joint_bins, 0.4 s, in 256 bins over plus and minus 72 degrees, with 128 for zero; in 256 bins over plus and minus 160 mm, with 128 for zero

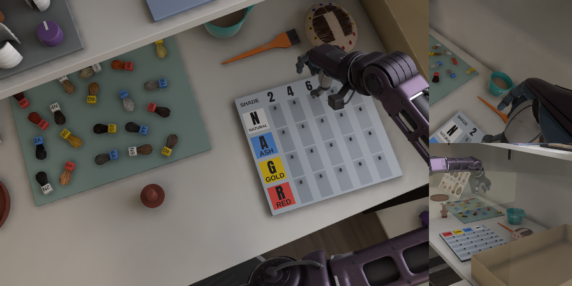R joints 42 116 -43 109 120 -49 4, 365 -428 273, 0 24 -97, 100 -6 -1, 26, tips 13 12 104, 13 65 105, 5 36 63, -9 33 55, -18 33 50. Torso joints 601. Base. Camera 177 -104 1130, 20 -12 -97, -52 -85 0

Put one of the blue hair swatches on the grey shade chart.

122 109 135 115 135 125 143 66 128 129 128 127 128 128 128 128 127 128 128 128 128 128 128 128 128 128 128
